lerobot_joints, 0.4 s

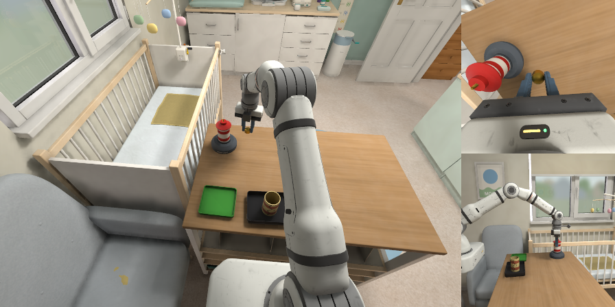R joints -12 53 70 0 57 -155, 718 135 142, 0 0 -100, -23 -97 0, 26. Torso joints 578. Base. Head 4 49. Camera 2 156 787, 66 5 -75, 8 -100 0
{"j1.pos": -11.6, "j2.pos": 53.1, "j3.pos": 70.2, "j4.pos": -0.1, "j5.pos": 56.9, "j6.pos": -155.2, "grip.pos": 24, "t1.pos": 577.9, "forward.pos": 0.0, "left.pos": 0.0, "turn_left.pos": 0.0, "pan.pos": 4.4, "tilt.pos": 48.7}

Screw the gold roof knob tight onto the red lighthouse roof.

{"j1.pos": -16.9, "j2.pos": 56.4, "j3.pos": 56.1, "j4.pos": 0.2, "j5.pos": 67.7, "j6.pos": -163.0, "grip.pos": 0, "t1.pos": 577.9, "forward.pos": 0.1, "left.pos": 0.0, "turn_left.pos": 0.0, "pan.pos": 4.4, "tilt.pos": 48.7}
